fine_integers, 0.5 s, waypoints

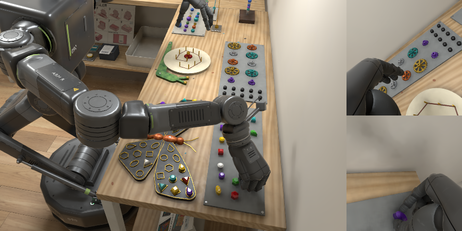R 695 -311 802, 0 0 -100, 72 -69 0, 3, tips 15 34 125, 15 61 126, 6 43 74, -10 40 66, -22 39 60. L 449 231 961, 0 0 -100, -100 0 0, 96, tips 15 12 123, 21 -106 124, 4 -106 125, -13 -107 122, -28 -104 102. Base. Camera 583 -776 1467, -15 71 -69, 98 20 0
69507,-31132,80208,-28861,-12354,-37,283,1487,3435,12498,1539,6087,12571,629,4349,7401,-1008,4014,6605,-2157,3926,5989,44861,23085,96112,22205,-22193,-16,9600,1508,1201,12308,2108,-10566,12423,400,-10619,12530,-1251,-10690,12154,-2812,-10438,10222,0,0,0

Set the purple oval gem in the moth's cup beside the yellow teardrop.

69195,-31100,82222,-29224,-11464,-14,0,1583,4429,12309,1748,5117,12372,629,4350,7102,-1007,4014,6305,-2057,3926,5689,44843,23048,96128,22231,-22229,-112,9600,1508,1201,12308,2108,-10566,12423,400,-10619,12530,-1251,-10690,12154,-2811,-10438,10222,-4,-7,4
